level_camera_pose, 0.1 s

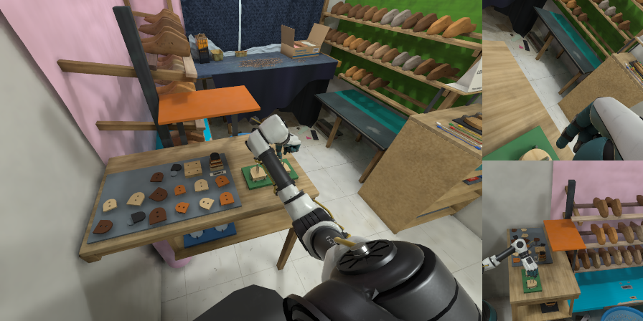R 171 522 586, 3 100 5, 70 -6 71, 8, tips 15 31 124, 15 63 126, 7 44 74, -10 40 66, -22 39 59. Base. Head -31 44. Camera 624, 0 69 72, 100 0 0
R543631396503600505570494571008t500500500i500500500m500500500r500500500l500500500 B500500500 E500500

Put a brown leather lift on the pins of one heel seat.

R543630396503600505570494571008i500500499
